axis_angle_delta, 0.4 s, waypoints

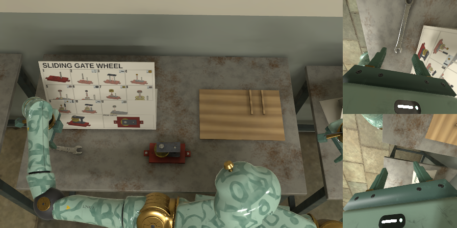R 396 -301 1055, 1 1 -100, 86 51 1, 70. L 346 653 983, 1 0 -100, 100 -2 1, 70. Base. Camera -118 167 2222, 44 6 -90, 13 -99 0

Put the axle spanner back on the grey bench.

done
